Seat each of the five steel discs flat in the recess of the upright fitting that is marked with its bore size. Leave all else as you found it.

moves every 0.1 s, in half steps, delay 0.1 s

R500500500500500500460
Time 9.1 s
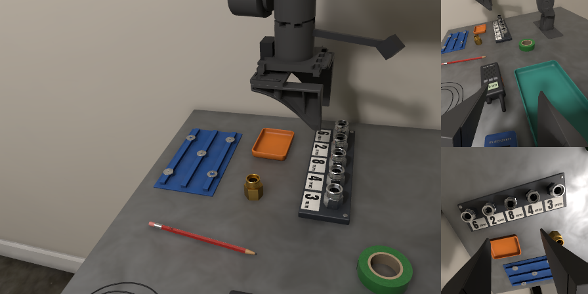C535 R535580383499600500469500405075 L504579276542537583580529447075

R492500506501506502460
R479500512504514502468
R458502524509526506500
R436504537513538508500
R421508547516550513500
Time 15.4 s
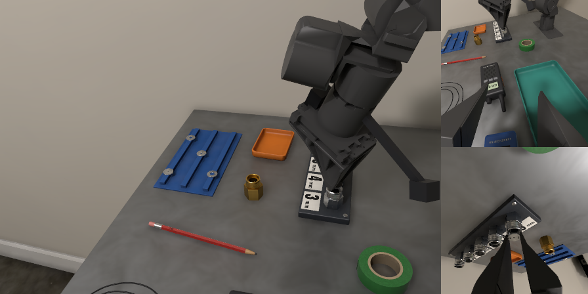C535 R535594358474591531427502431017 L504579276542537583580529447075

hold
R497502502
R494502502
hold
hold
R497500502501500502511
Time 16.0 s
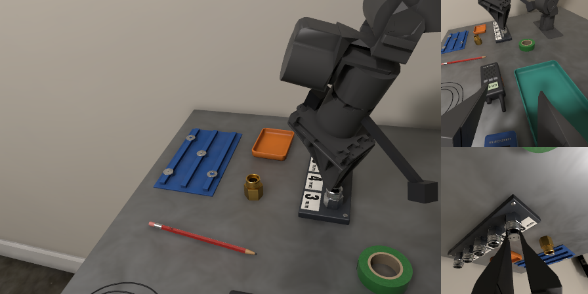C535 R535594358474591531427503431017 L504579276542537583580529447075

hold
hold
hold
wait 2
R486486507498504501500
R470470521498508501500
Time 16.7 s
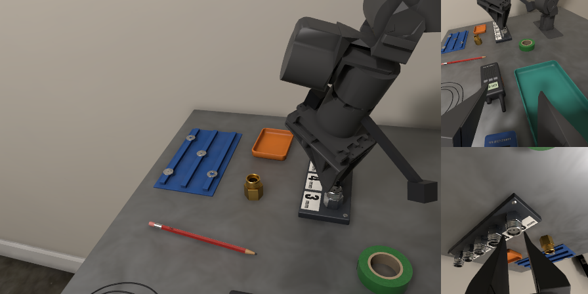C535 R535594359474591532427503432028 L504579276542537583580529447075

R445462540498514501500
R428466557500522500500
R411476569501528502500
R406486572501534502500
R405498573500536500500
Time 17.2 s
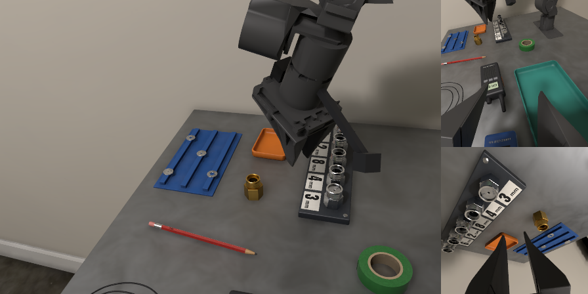C535 R519587370477591536417502444028 L504579276542537583580529447075

R406508572500536500500
R409516575500536500500
R411522579503536501500
R416530575503536501500
R422540566500534500500
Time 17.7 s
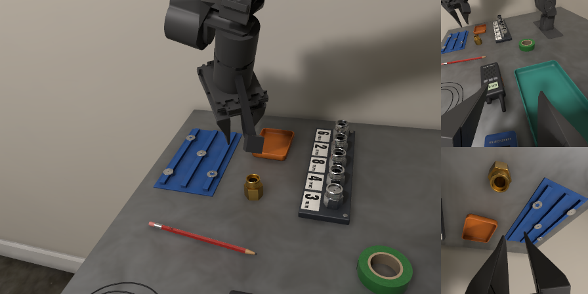C535 R497590388487590542405501469028 L504579276542537583580529447075

R437548553500530500500
R455552536500524500500
R476546522501516497500
R488536511
R496522505
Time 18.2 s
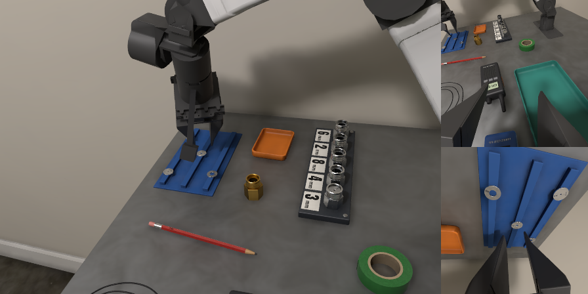C535 R485600397495590543401500487028 L504579276542537583580529447075

hold
R499504503501502502500
hold
hold
R495506506
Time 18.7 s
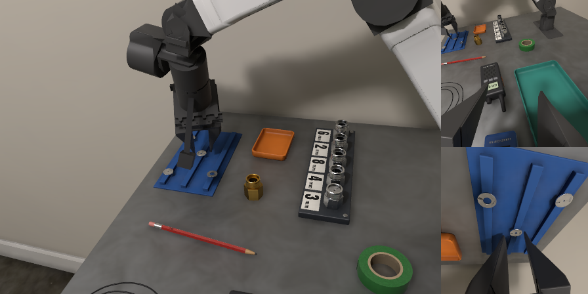C535 R485602397495590543401501488028 L504579276542537583580529447075

R493512507
R493512507
hold
hold
hold
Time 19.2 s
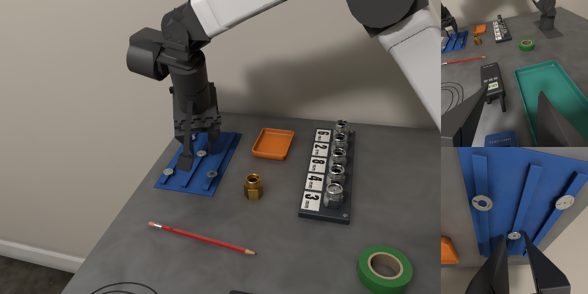C535 R484604398495590543401501488028 L504579276542537583580529447075

R498502504500500500497
hold
R498502501500500500497
hold
R500502500500500500497
hold
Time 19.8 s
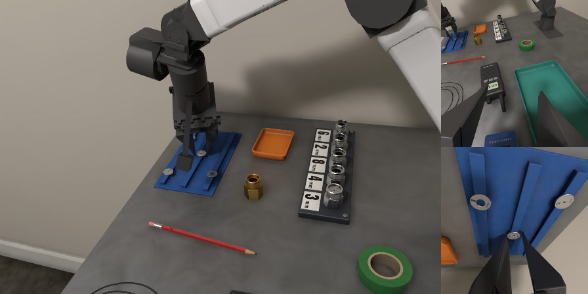C535 R484604398495590543401500488019 L504579276542537583580529447075

R501502502500500500497
hold
R500500500500500500497
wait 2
R506480498500498500500
R514460493502494499500
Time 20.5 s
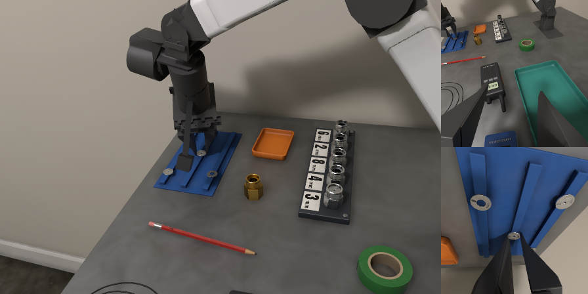C535 R484603398495590543401501488017 L504579276542537583580529447075

R540442480502486499500
R566438469501478497500
R589446456501470497500
R597460450501466497500
R602472447501466497500
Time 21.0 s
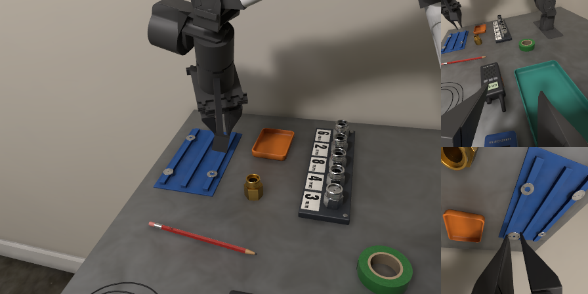C535 R499591390489590543404503471017 L504579276542537583580529447075

R601480445501464497500
R602490444501464497500
R603498445501464497500
R601506445501466497500
R594510447501466497500
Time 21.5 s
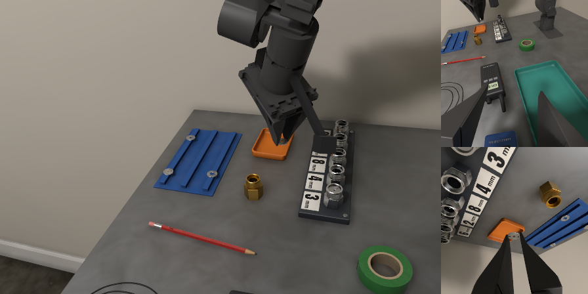C535 R523588378481590539416505446017 L504579276542537583580529447075

R583516452501470497500
R570520464500476500500
R547522477500486500500
R528522488500492500500
R511514495
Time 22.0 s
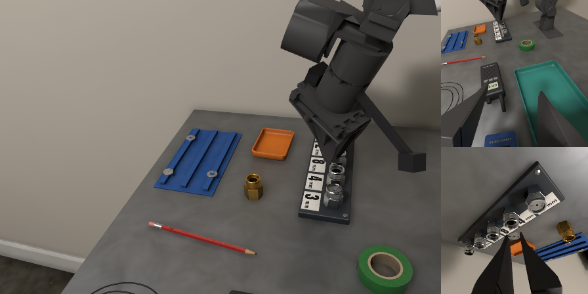C535 R538593370476590536426507434017 L504579276542537583580529447075

hold
R499502498
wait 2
R497502499
R494506499
hold
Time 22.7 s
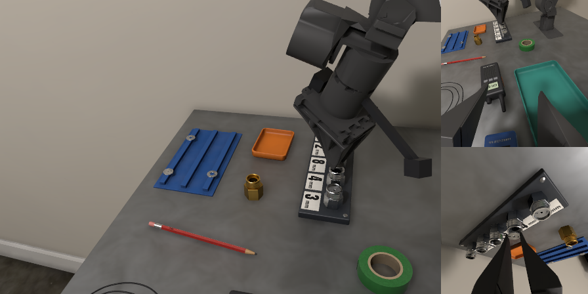C535 R539594370476590536426507433017 L504579276542537583580529447075

hold
hold
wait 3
R497500499500500500511
hold
hold
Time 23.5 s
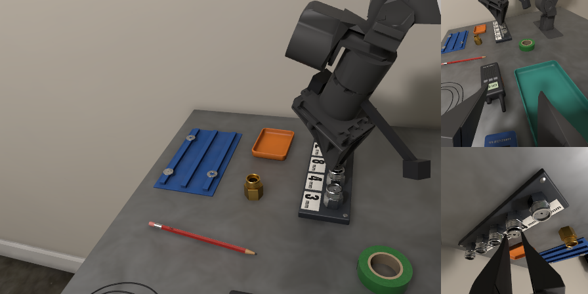C535 R539594370477590536426508433028 L504579276542537583580529447075

hold
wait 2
R482484498498502504500
R464468501498508504500
R433460512496518505500
R408464522497528502500
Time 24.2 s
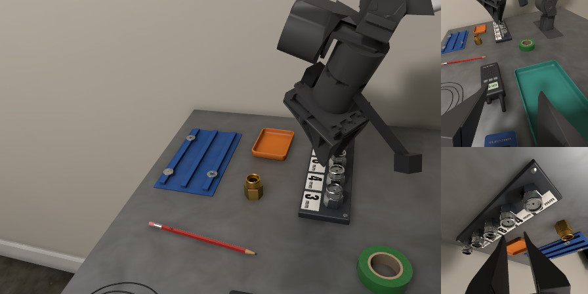C535 R532590371477590537423506437028 L504579276542537583580529447075

R391478529497534502500
R387492530497538502500
R388508529497540502500
R389520526497540502500
R392534524496540501500
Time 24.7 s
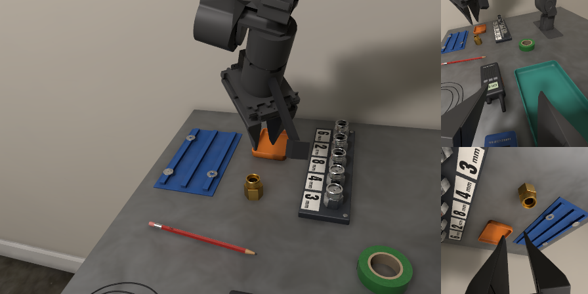C535 R506588378485591540408502461028 L504579276542537583580529447075

R398546522496540501500
R420554519498536501500
R444556514498528501500
R470548509499520498500
R486538505
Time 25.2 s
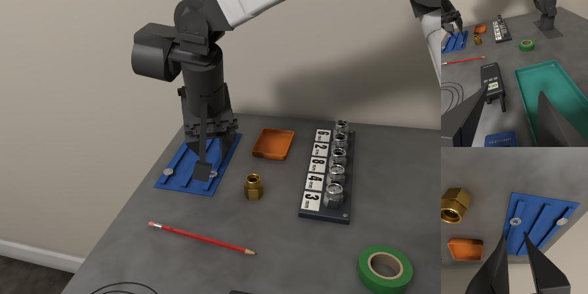C535 R489599381494592540401500486028 L504579276542537583580529447075

R495522503
R497510502501502502500
hold
R501502502
hold
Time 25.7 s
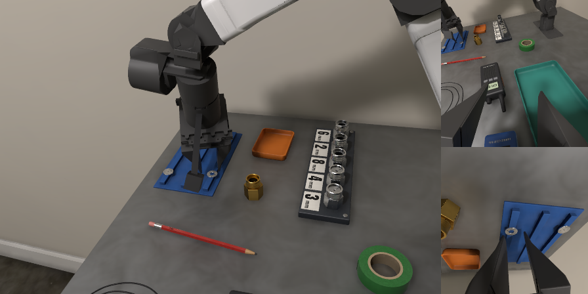C535 R488602382495592540401500487028 L504579276542537583580529447075

hold
R501506502
R503510501
R503508501
R501502502
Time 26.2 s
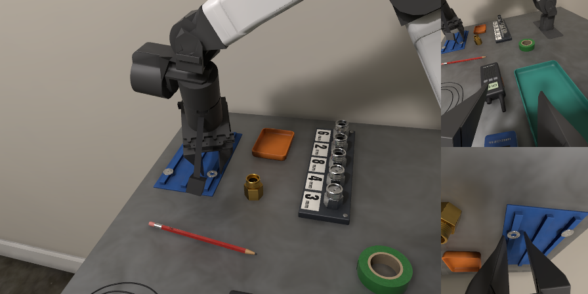C535 R489604382495592540401500487028 L504579276542537583580529447075

hold
hold
R498498501501502502497
R498498501501502502496
R498498501501500502497
hold
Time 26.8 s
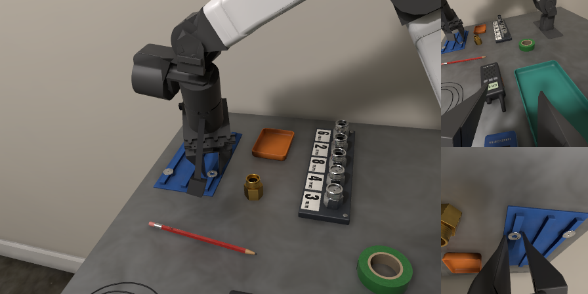C535 R489604381495592540401500488022 L504579276542537583580529447075

R499498503501500502497
hold
R498498501500500500497
hold
hold
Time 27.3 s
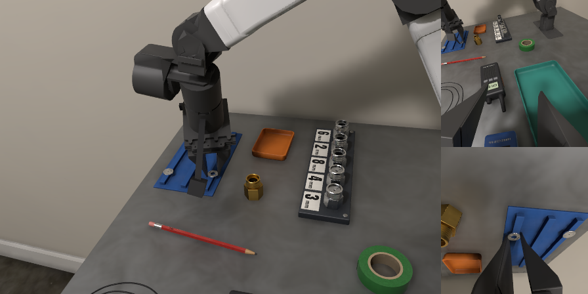C535 R489604382495592540401500488017 L504579276542537583580529447075

hold
R506478498502496499500
R518456497502490499500
R546438500502480499500
R575434496502468499500
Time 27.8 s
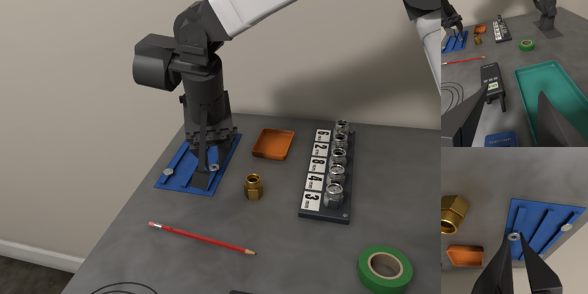C535 R492597382493591540402500482018 L504579276542537583580529447075

R600446497502460499500
R608462498502458499500
R616476500500456500500
R619484500500456500500
R618494498500456500500
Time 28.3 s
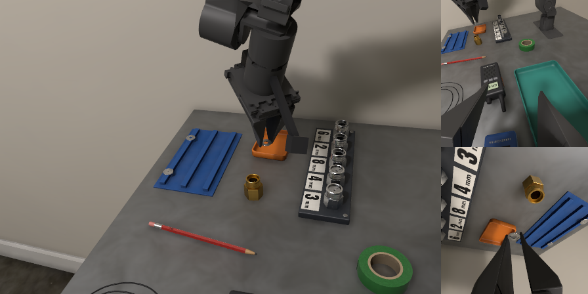C535 R518588381481591537413502451018 L504579276542537583580529447075

R613500497502456499500
R598512498502460499500
R579520499500468500500
R555526498500478500500
R532524500501488502500
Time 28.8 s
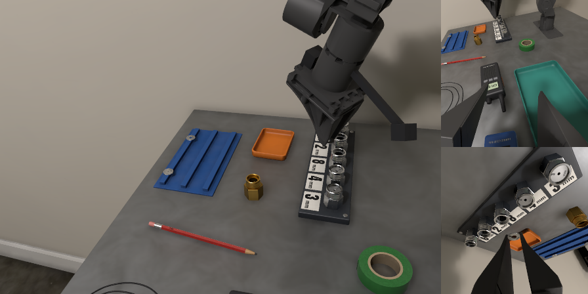C535 R540591381473591531430503429018 L504579276542537583580529447075

R513516501
hold
hold
hold
R499506503
R502510506
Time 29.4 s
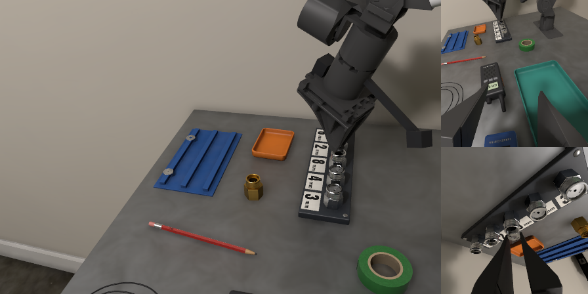C535 R542593381472591531431503428018 L504579276542537583580529447075

hold
R499504503
hold
hold
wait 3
R498502501500498500511
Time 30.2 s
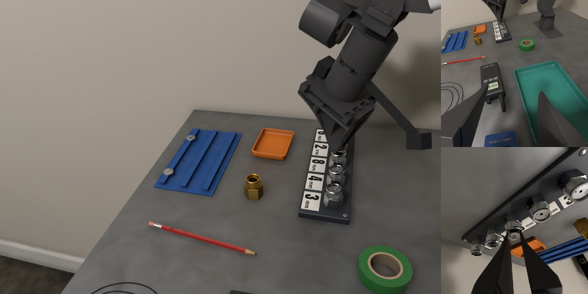C535 R542594381472591531431503428018 L504579276542537583580529447075

hold
hold
R500500500
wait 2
R487486502500502500500
R469472504500504500500
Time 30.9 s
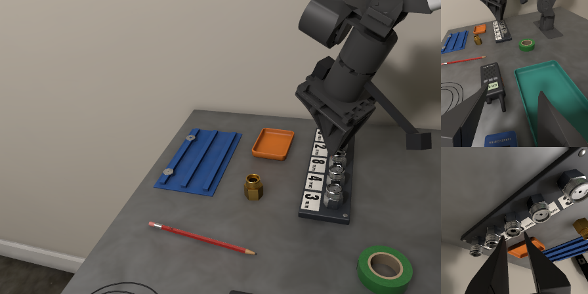C535 R541594381472591530431503428029 L504579276542537583580529447075

R435466508501512502500
R409470509501520502500
R389480509501528502500
R384486508500532500500
R387496505500534500500
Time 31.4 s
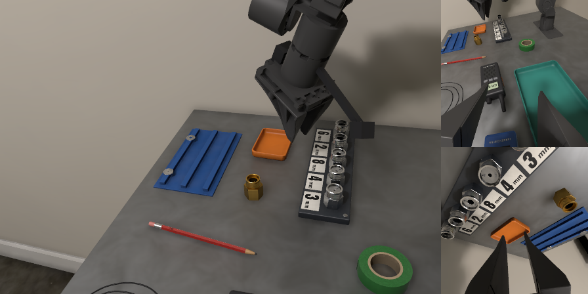C535 R520587384475590535420502440029 L504579276542537583580529447075

R391502505500534500500
R389508504500534500500
R386512504503536501500
R389518504503536501500
R387524505503536501500
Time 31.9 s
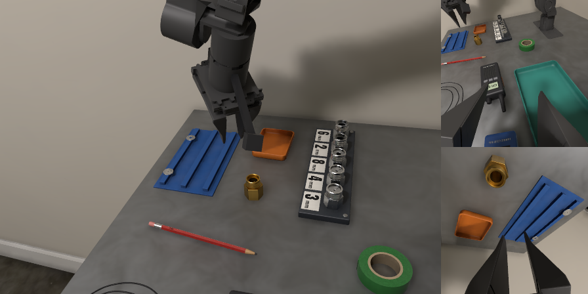C535 R493589385485589542407501464029 L504579276542537583580529447075

R392532506500532500500
R398540507500530500500
R416546505500526500500
R437550504502520499500
R464544501501512497500
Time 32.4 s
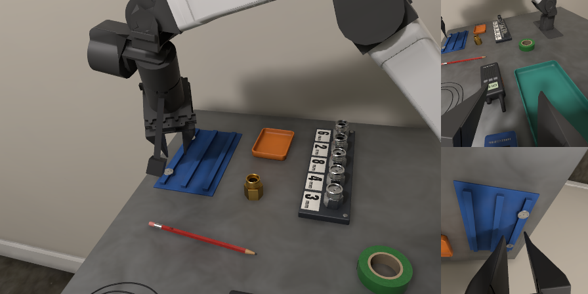C535 R471598386493589545401499485029 L504579276542537583580529447075

R484534499501506497500
R497520499
R500510500
hold
hold
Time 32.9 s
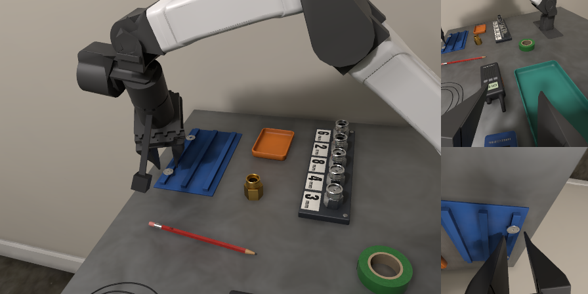C535 R469602386495589545401500487029 L504579276542537583580529447075

R499504496
R499504491
R499508491
R499510496
hold
R498504501
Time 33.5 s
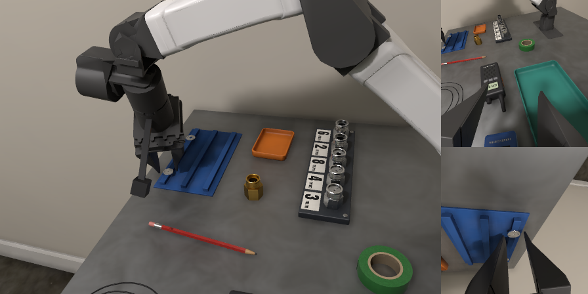C535 R469603384495589544401501487029 L504579276542537583580529447075

hold
hold
R498502501501502502497
hold
R498502501501502502497
hold
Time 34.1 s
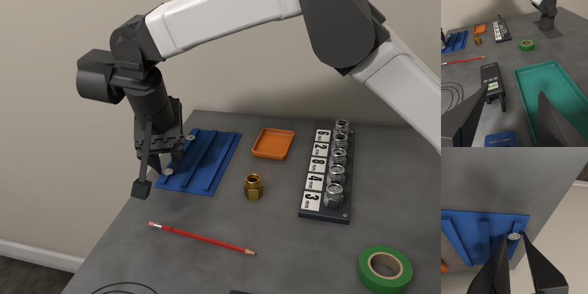C535 R469604384495589544401500488022 L504579276542537583580529447075

R498500501500500500497
hold
R498500501500500500497
R500502500
R501502497502500499497
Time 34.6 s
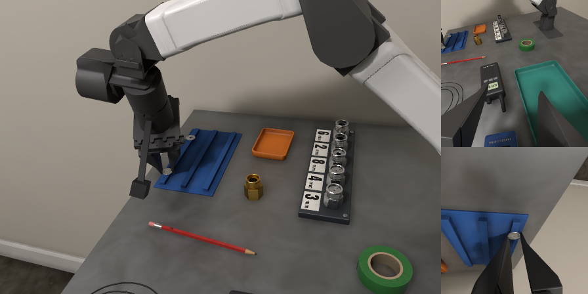C535 R469603385495589545401500488017 L504579276542537583580529447075

R500502500
hold
R500502500500500500500
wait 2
R510482500500498500500
R524462503500496500500
R554444504500488500500
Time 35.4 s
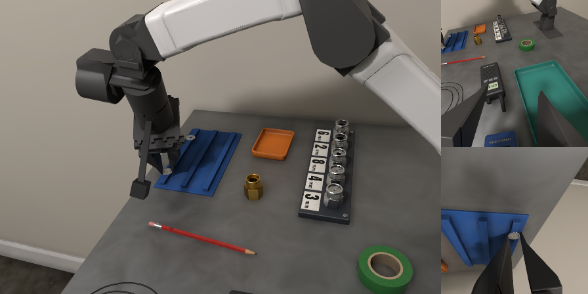C535 R470602385495589545401500488017 L504579276542537583580529447075

R583442508499482498500
R604450510501474497500
R611460513499470498500
R614472513499468498500
R616482512499468498500
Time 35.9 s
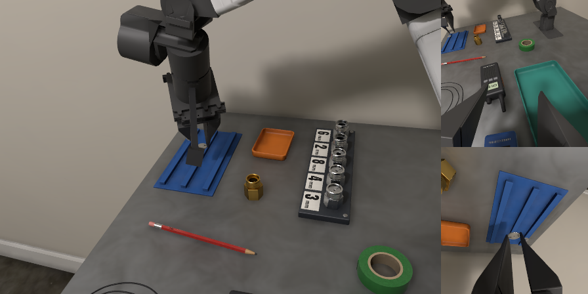C535 R491590387488589543404502471017 L504579276542537583580529447075

R623488509499468498500
R627490507499466498500
R624494507499466498500
R622498508499466498500
R617506507499470498500
